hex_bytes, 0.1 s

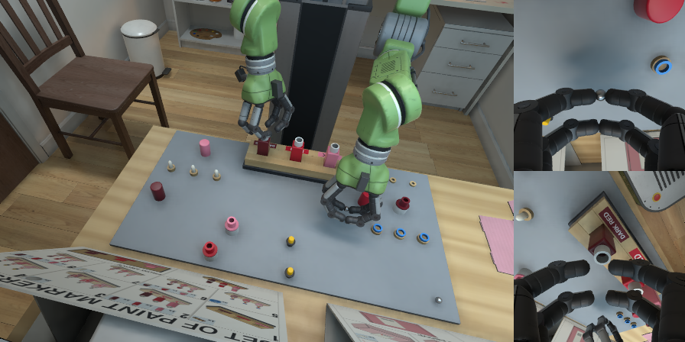R 47 463 520, 16 97 -19, 76 1 65, 17, tips 19 -17 131, 18 17 130, -18 14 129, -18 -14 129. L 207 523 332, -9 96 -25, 94 0 -33, 8, tips 19 13 131, 18 -11 130, -18 -8 129, -18 7 129. Base. Camera 1326, 3 76 65, 100 -4 0

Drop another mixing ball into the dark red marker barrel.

87F72976A7F888482FD3A80080080080080080080080080080080080088B7047678327FD8C7FFF800800800800800800800800800800800800800800800
